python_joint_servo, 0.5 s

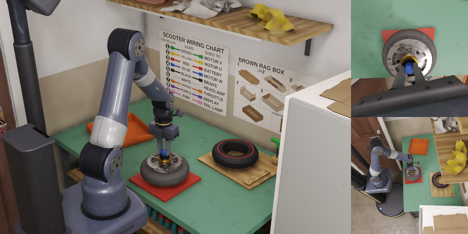R joints -16 32 105 0 43 1, 419 104 141, 0 0 -100, 26 -97 0, 23. Torso joints 552. Base. Camera -595 -1011 1060, 62 64 -45, 72 -70 -1
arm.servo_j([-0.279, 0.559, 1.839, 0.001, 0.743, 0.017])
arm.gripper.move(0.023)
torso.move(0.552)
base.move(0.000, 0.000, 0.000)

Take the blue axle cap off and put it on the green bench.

arm.servo_j([-0.263, 0.509, 1.822, -0.001, 0.810, 0.007])
arm.gripper.move(0.001)
